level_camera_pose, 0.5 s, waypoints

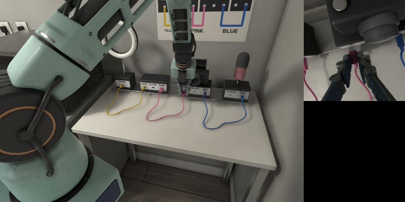R 125 476 754, 9 94 34, 96 0 -28, 16. Camera 539, -4 57 82, 100 6 0
R531619439509594534596500472016

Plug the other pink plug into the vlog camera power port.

R532619443509594534596500472000
